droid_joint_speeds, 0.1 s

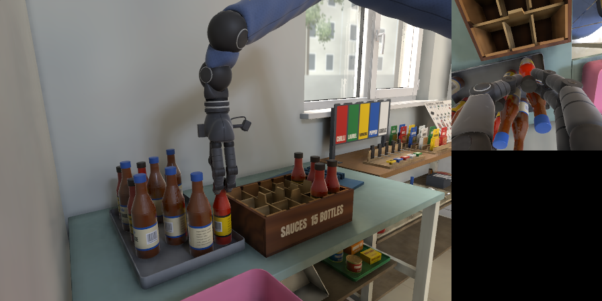R joints 123 7 -119 107 -57 25 39, 670 107 166, 0 0 -100, -86 51 0, 13, tips 0 -18 176, 15 17 177, -15 19 178. Torso joints 573. Base. Camera 206 560 387, 68 -70 -21, -72 -69 -4

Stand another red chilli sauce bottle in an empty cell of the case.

[0.06, 0.02, 0.04, 0.00, -0.04, 0.07, -0.01, 1.00, 0.000, 0.000, 0.000, 0.000, 0.000, 0.000, 0.000, 0.000, 0.000, 0.001, 0.000, 0.000, 0.00]
